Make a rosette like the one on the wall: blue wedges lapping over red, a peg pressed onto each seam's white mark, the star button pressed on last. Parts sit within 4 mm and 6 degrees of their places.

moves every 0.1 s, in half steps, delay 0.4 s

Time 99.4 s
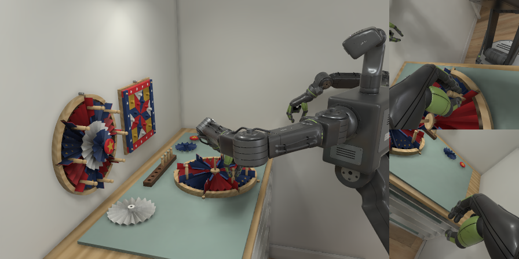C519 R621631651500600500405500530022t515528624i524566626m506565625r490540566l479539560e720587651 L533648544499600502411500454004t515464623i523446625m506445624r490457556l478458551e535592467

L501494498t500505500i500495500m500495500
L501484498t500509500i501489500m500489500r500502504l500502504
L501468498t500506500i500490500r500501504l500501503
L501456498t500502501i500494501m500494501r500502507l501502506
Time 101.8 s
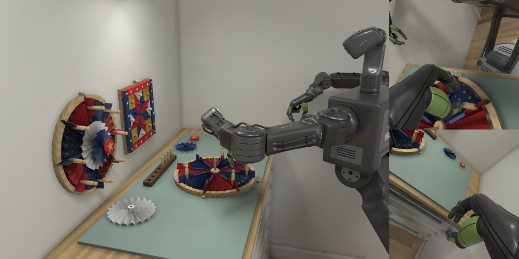C519 R621631651500600500405500530022t515528624i524566626m506565625r490540566l479539560e720587652 L537641548499600500411499454023t514472624i524434626m506433626r490459566l479461560e534589469

L498478493500490497500t502507501
L480470489501472498500
L462476483503450500500t498499500
L439492474503438500500
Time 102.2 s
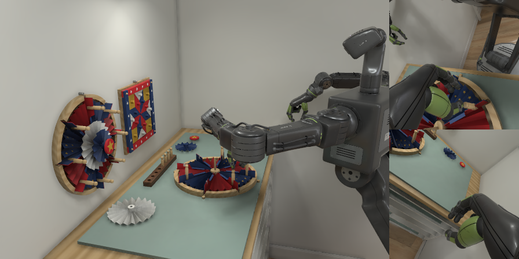C519 R621631651500600500405500530022t515528624i524566626m506565625r490540566l479539560e720587652 L537641548499600500412499453026t515473624i524433626m506432626r490459566l479461560e534589469

L419504466500434500500t498497500
L407512462500432500500
L402518460500432500500
L396520458500434500500
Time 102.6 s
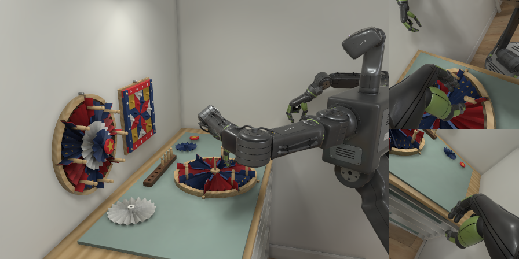C519 R620631651500600500405500530022t515528624i524566626m506565625r490540566l479539560e720587652 L531636545500600500427500431032t517478625i524431626m506430626r490459566l479461560e537590464

L394520456500436503500
L393520458500434503500
L393520458500434503500
L393520458500436503500
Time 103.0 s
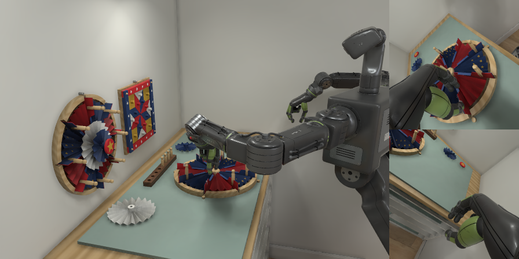C519 R620631651500600500405500530022t515528624i524566626m506565625r490540566l479539560e720587651 L510640537501600500471500404030t515476625i524431626m506430626r490459566l479461560e543591456

L393520458499436502500
L392518460499434502500
L395518462500434503500
Re501500498 L397518462500434503500e473496537
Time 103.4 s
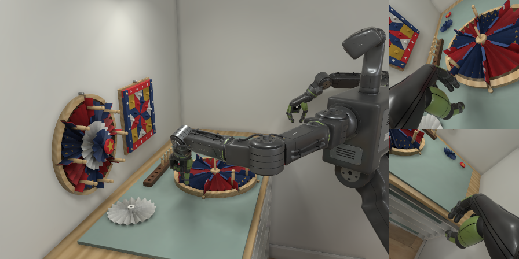C519 R620631651500600500405500530022t515528624i524566626m506565625r490540566l479539560e720587651 L485645528500600500521500402030t515476625i524431626m506430626r490459566l479461560e544592455

L403516464500434503500e471496543
Re501500498 L414512470500434503500e470496548
L427512473499436502500
L448504482499446502500
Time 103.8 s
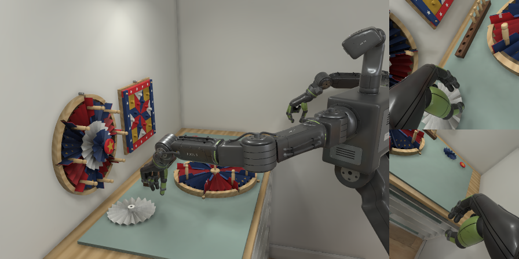C519 R620631651500600500405500530022t515528624i524566626m506565625r490540566l479539560e720587651 L461650519501600500566500425030t515476625i524431626m506430626r490459566l479461560e540592460

L471502492499456502500
L488500498499474502500
hold
hold
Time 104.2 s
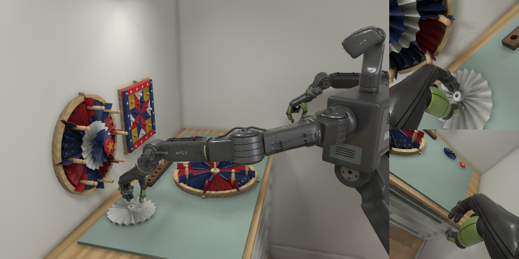C519 R620631651500600500405500530022t515528624i524566626m506565625r490540566l479539560e720587652 L443653512501600501593500464030t515476625i524431626m506430626r490459566l479461560e533591470

hold
hold
L503496502
L505496504
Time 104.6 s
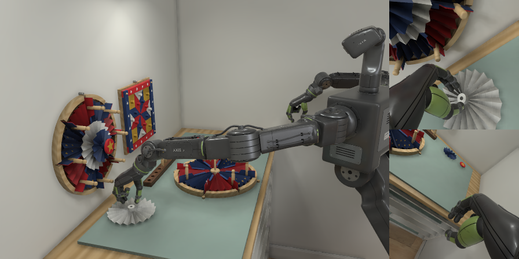C519 R620631651500600500405500530022t515528624i524566626m506565625r490540566l479539560e720587651 L440654511500600500598500480030t515476625i524431626m506430626r490459566l479461560e531591474

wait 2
L505508497500498500500
L508520493500496500500
L508522493
L505520497t500493500i500506500m500506500
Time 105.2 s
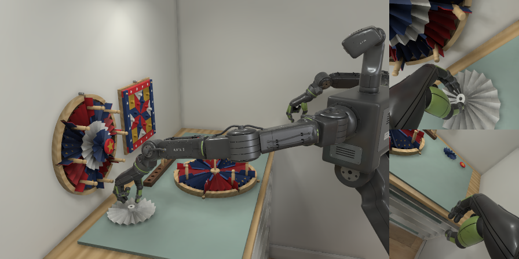C519 R620631651500600500405500530022t515528624i524566626m506565625r490540566l479539560e720587651 L440654512500600500598500480030t515476625i524431626m506430626r490459566l479461560e531591474

L503512500
L502506501t500493500i500507500m500506500
Lt500493499i500507499m500506499
Lt500497499i500502499m500501499
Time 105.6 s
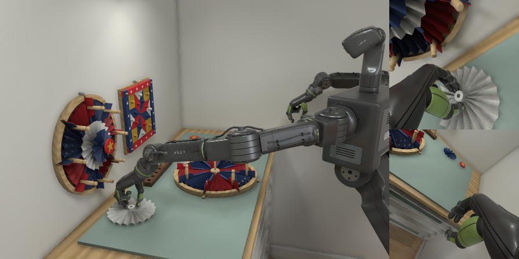C519 R620631651500600500405500530022t515528624i524566626m506565625r490540566l479539560e720587651 L441658510500600500598500481030t515476625i524431626m506430626r490459566l479461560e532592473

Lt500495498i499503499m500502499r500500499l500500499
Li499502499r500500497l500500498
Ll500500497
L503498500r500500497
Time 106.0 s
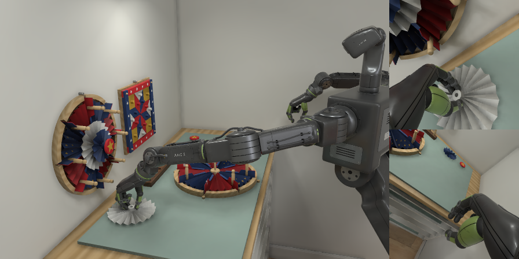C519 R621631651500600500405500530022t515528624i524566626m506565625r490540566l479539560e720587651 L441660511500600500598500481018t515470625i524437626m506436626r490459566l479461560e531593474

L503496500
hold
hold
hold
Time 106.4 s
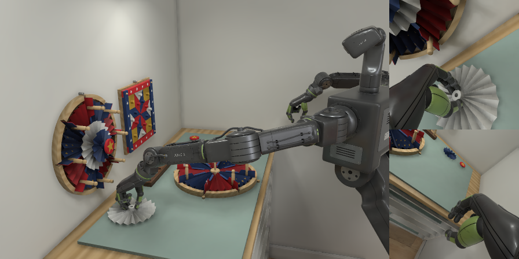C519 R620631651500600500405500530022t515528624i524566626m506565625r490540566l479539560e720587652 L441660511500600500598500481017t515470624i524438626m506437625r490459564l479461558e531593474

hold
L509472505
L522446515
L541432532
L561428549
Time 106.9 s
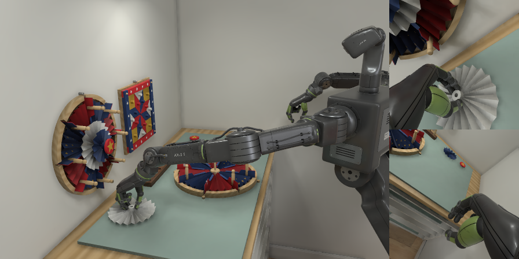C519 R620631651500600500405500530022t515528624i524566626m506565625r490540566l479539560e720587652 L441660511500600500598500481017t515469624i524438626m506437625r490459563l479461557e531593474

L578434562
L586442571
L588452575
L591462575
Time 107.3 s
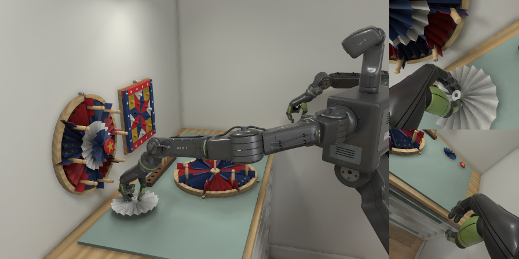C519 R620631651500600500405500530022t515528624i524566626m506565625r490540566l479539560e720587651 L445651514500600500598500482017t515469624i524438625m506437625r490459562l479461557e534590469

Re501500498 L596468579e495488509
L597472580501502498500e492486517
L596478579e486482527
L597484580
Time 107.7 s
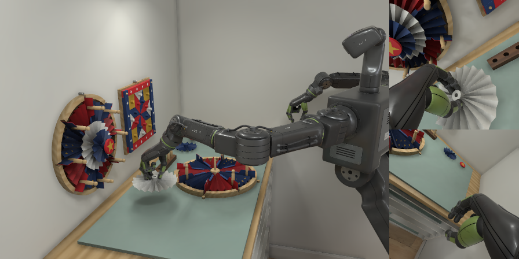C519 R620631651500600500405500530022t515528624i524566626m506565625r490540566l479539560e720587652 L463638529499600500598501482017t515469624i524438625m506437625r490459562l479461557e536589465

L597488580
L596494579
L594500578
L591504572e477480574
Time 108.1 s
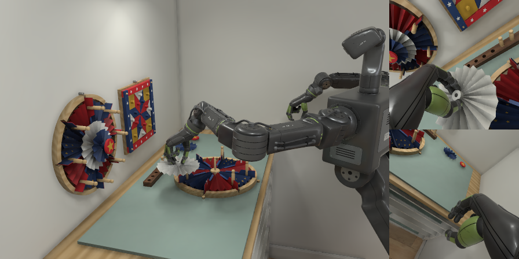C519 R621631651500600500405500530022t515528624i524566626m506565625r490540566l479539560e720588652 L484633546499600500598501481017t515469624i524438625m506437625r490459562l479461557e535586468

L575508560e482484568
L555510544e488492554
L531508522e495492532
L509502505501500498500e500494510
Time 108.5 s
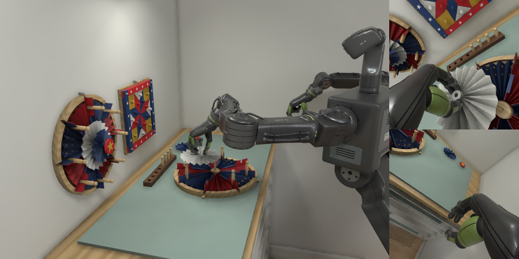C519 R620631651500600500405500530022t515528624i524566626m506565625r490540566l479539560e720588652 L505632563499600500598501481017t515469624i524438625m506437625r490459562l479461557e529583481

L501498498e500500500
hold
hold
L501498498
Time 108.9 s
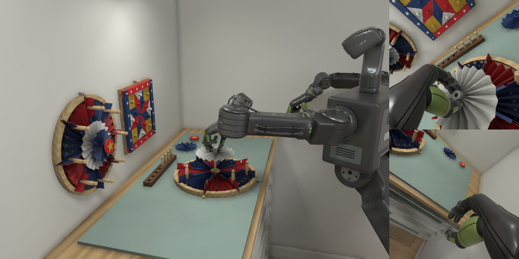C519 R621631651500600500405500530022t515528624i524566626m506565625r490540566l479539560e720588652 L517634573499600499598501481017t515469624i524438625m506437625r490459562l479461557e527580493

hold
L501498496
hold
L500498497
hold
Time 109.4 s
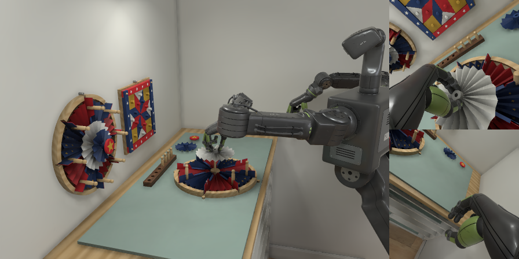C519 R621631651500600500405500530022t515528624i524566626m506565625r490540566l479539560e720588652 L517634573500600500598500481017t515469624i524438625m506437625r490459562l479461557e527580493

hold
hold
L501508498502496501500
L501518498504494501500
L503518500503496500500
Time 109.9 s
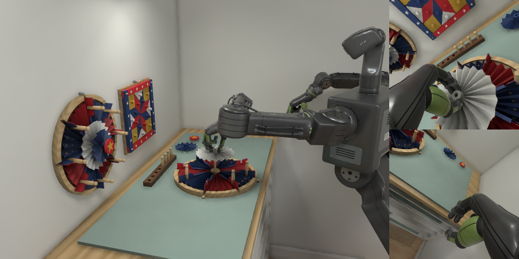C519 R621631651500600500405500530022t515528624i524566626m506565625r490540566l479539560e720588652 L517634573500600500598500481016t515469624i524438625m506437625r490459562l479461557e527580492

L501512498
L501512498
L501512498
hold
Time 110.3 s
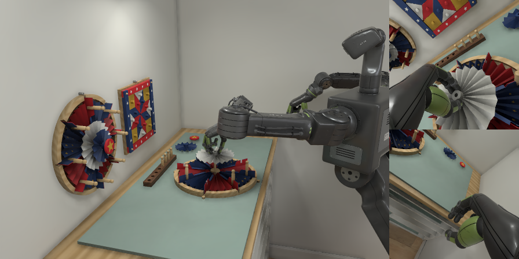C519 R621631651500600500405500530022t515528624i524566626m506565625r490540566l479539560e720588652 L517637573500600502599500484016t515469624i524438625m506437625r490459562l479461557e526581493

L501500498
hold
hold
L501522498
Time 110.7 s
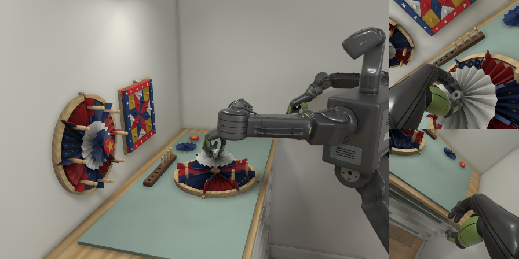C519 R621631651500600500405500530022t515528624i524566626m506565625r490540566l479539560e720588652 L517639573500600502599500484016t515469624i524438625m506437625r490459562l479461557e526582493

L501544498
L501546498
L501538498t501497500r500500499l500500499
L501526498t500499500i500501500m500501500
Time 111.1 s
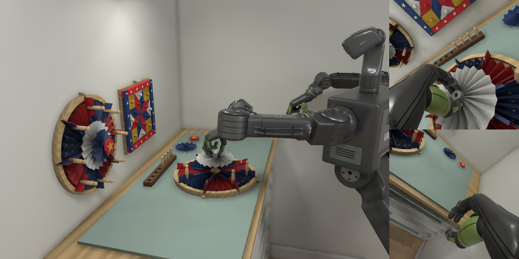C519 R621631651500600500405500530022t515528624i524566626m506565625r490540566l479539560e720588652 L517640573500600502599501484016t515469624i524438625m506437625r490459562l479461557e526582493

L501514498t500501500i500499500m500499500r500500501l500500501
L503506500t500503500i500496500m500496500r500500501l500500501
Lt500505500i500494500m500494500
Lt500507500i500494500m500493500r500500501l500500501
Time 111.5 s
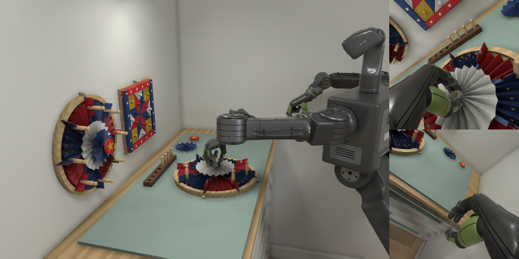C519 R621631651500600500405500530022t515528624i524566626m506565625r490540566l479539560e720588652 L517650573500600501599500484016t515469624i524438625m506437625r490459562l478461556e526586494

Lt500507500m500496500r500500502l501500502
Lt500506500
Lr500500502
L501494498t500503500l500500501
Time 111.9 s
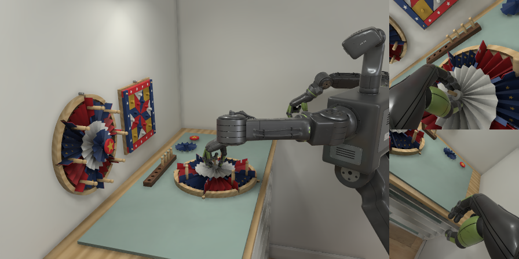C519 R621631651500600500405500530022t515528624i524566626m506565625r490540566l479539560e720588652 L517651573500600502599500484024t515471624i524433626m506432625r490460563l478461557e526587494

L501472498
L504448498t500499500m500501500e502476494
L518428499499510502500t500498500e505466491
Re500498500 L542424502499524502500t500497500
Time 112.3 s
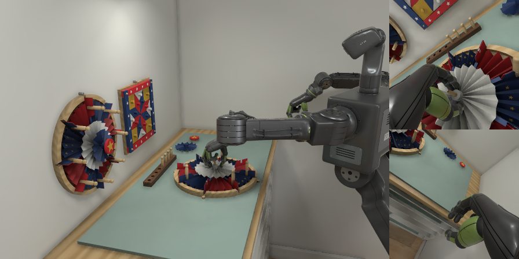C519 R621631651500600500405500530022t515528624i524566626m506565625r490540566l479539560e720588652 L517651573500600502599500484032t515477624i524431626m506430625r490460565l479461559e526587495

L573438507498536499500
L592460509498542499500
L583474508497540500500
L562478506499532502500
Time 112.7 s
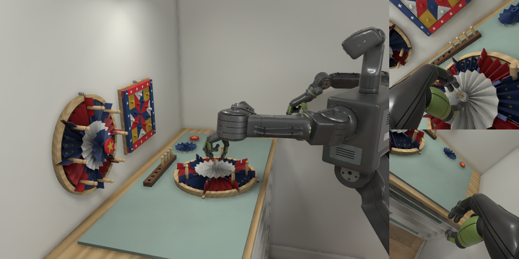C519 R621631651500600500405500530022t515528624i524566626m506565625r490540566l479539560e720588652 L520640573499600501598501478032t515477624i524431626m506431625r490460566l478461559e526583493

L533488503500518500500
hold
L501498498
hold
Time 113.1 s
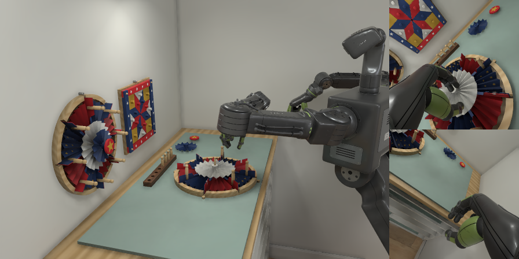C519 R621631651500600500405500530022t515528624i524566626m506565625r490540566l479539560e720587651 L537631575499600500587501451030t515476624i524431626m506431625r490460566l478461559e527578493

hold
B500500504
B500500512
B500500522
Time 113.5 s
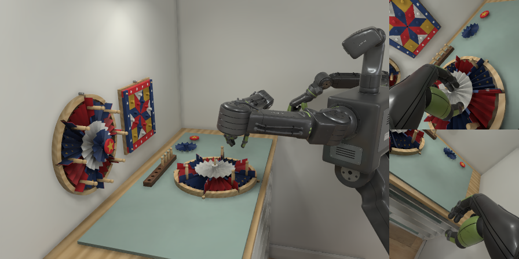C519 R621631651500600500405500530022t515528624i524566626m506565625r490540566l479539560e720587652 L540630575500600500585500447030t515476624i524431626m506431625r490460566l478461559e527578493

B500500530
B500500538
B500500545
B501500553
B501499558
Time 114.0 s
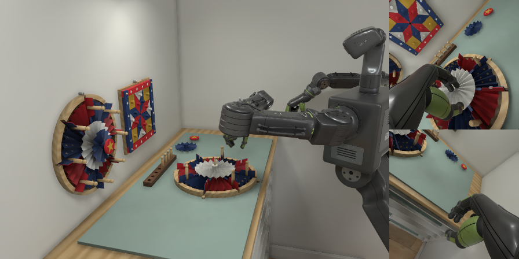C519 R617631650500600500404500526022t515528624i524566626m506565625r490540566l479539560e716587654 L539630571500600500586500450030t515476624i524431626m506431625r490460566l478461559e528578488

B500499565
B500500570
B500500574
B500500577
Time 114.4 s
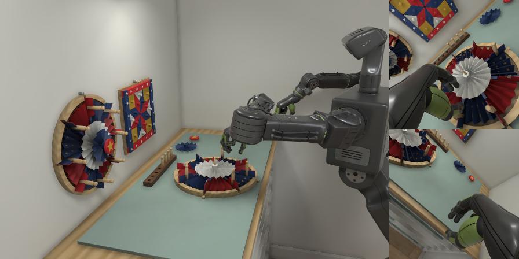C519 R602631644500600500401500513022t515528624i524566626m506565625r490540566l479539560e700587662 L535630556500600500592500462030t515476624i524431626m506431625r490460566l478461559e536578473

B501500579
B501500581
B500499581
B500499580
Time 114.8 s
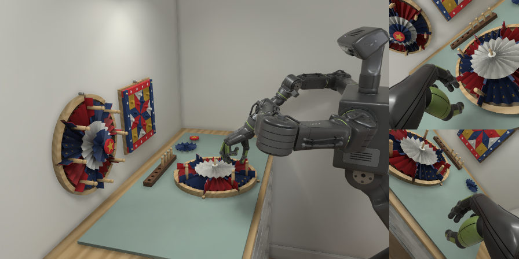C519 R580631632500600500400500492022t515528624i524566626m506565625r490540566l479539560e672587669 L533630531500600500598500482030t515476624i524431626m506431625r490460566l478461559e552578450

B501500579
B501500576
B500500573
B500500569
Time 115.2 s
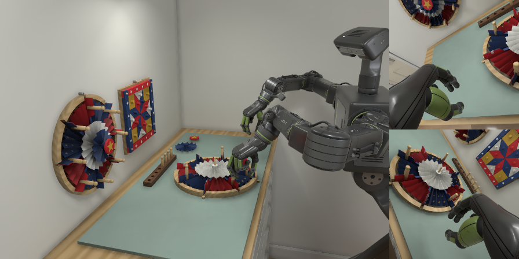C519 R558631611500600500405500468022t515528624i524566626m506565625r490540566l479539560e639587671 L538630503500600500600500507030t515476624i524431626m506431625r490460566l478461559e576578428

B500500563
B500500557
B500500550
B500499543
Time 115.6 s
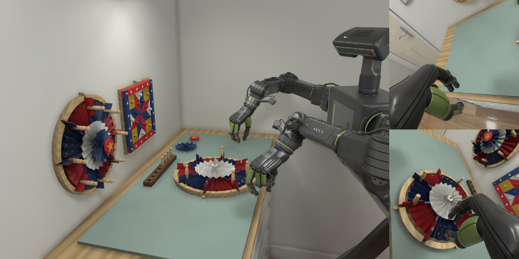C519 R543631588500600500416500446022t515528624i524566626m506565625r490540566l479539560e607587664 L549630477500600500595500530030t515476624i524431626m506431625r490460566l478461559e603578414

B500499536
B500500527
B501500519
B500500511
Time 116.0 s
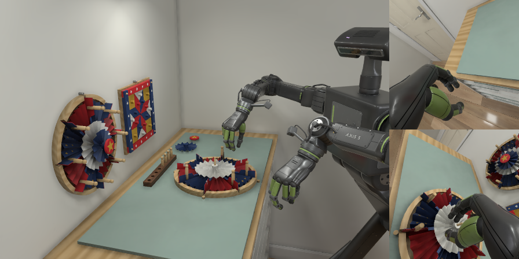C519 R536631568500600500426500432022t515528624i524566626m506565625r490540566l479539560e585587655 L561630460500600500588500547030t515476624i524431626m506431625r490460566l478461559e626578408

hold
hold
hold
hold
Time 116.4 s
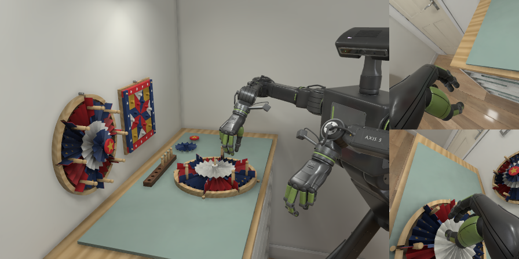C519 R534631558500600500433500426022t515528624i524566626m506565625r490540566l479539560e575587648 L568630453500600500584500554030t515476624i524431626m506431625r490460566l478461559e637578406

hold
R485502509500514500500
R468504518500528500500
R442510531500534500500
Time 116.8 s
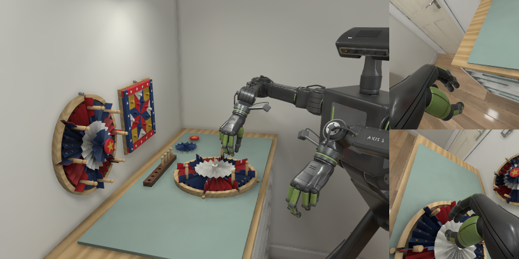C519 R534631557500600500433500426022t515528624i524566626m506565625r490540566l479539560e574587648 L569630452500600500584500555030t515476624i524431626m506431625r490460566l478461559e638578406

R421514542500538500500
R409516547500540500500
R403516551499538502500
R403516551499536502500
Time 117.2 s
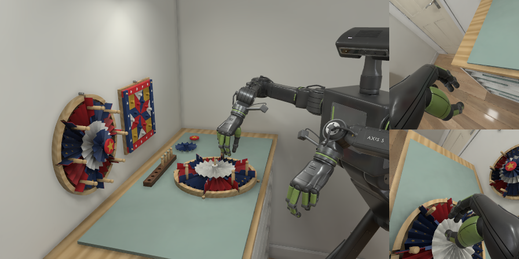C519 R530632559500600500426500433022t515528624i524566626m506565625r490540566l479539560e574588648 L569630452500600500584500555030t515476624i524431626m506431625r490460566l478461559e638578406

R403516551500536500500
R403516551502536501500e474500474
R402516552502536501500e468496467
R400514551500538503500
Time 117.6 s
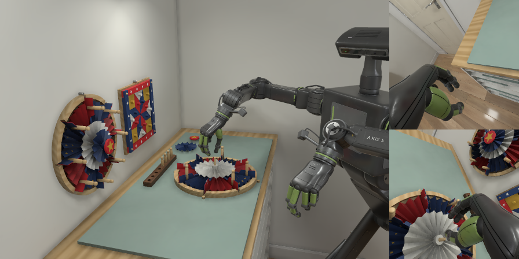C519 R510636569500600500410500457022t515528624i524566626m506565625r490540566l479539560e572589646 L569630452500600500584500555030t515476624i524431626m506431625r490460566l478461559e638578406

R402514550500538503500
R405516549499538502500
R410516546499540502500
R430512536502540501500
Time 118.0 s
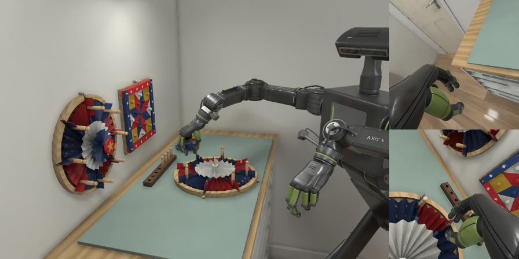C519 R488640581501600500401501483022t515528624i524566626m506565625r490540566l479539560e566589640 L569630452500600500584500555030t515476624i524431626m506431625r490460566l478461559e638578406

R454508522502534501500
R477502510500520503500
hold
hold
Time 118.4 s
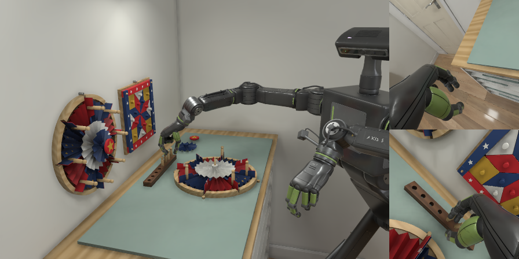C519 R467644592500600499401501513022t515528624i524566626m506565625r490540566l479539560e558591630 L569630452500600500584500555030t515476624i524431626m506431625r490460566l478461559e638578406

hold
hold
hold
hold
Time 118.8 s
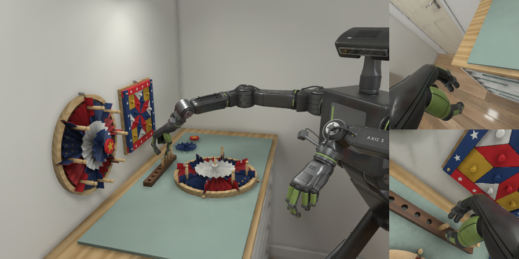C519 R460645595500600500404500529022t515528624i524566626m506565625r490540566l479539560e554592623 L569630452500600500584500555030t515476624i524431626m506431625r490460566l478461559e639578406

R502496497
hold
hold
hold
R502512501
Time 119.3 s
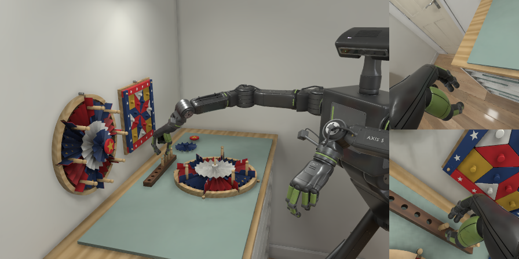C519 R460645595500600500404500529022t515528624i524566626m506565625r490540566l479539560e554592623 L569630452500600500584500555030t515476624i524431626m506431625r490460566l478461559e639578406

R498528503
R499534502
R501532498
R503526500e495506493
R503520500500500500500t500506500i500493500m500495500
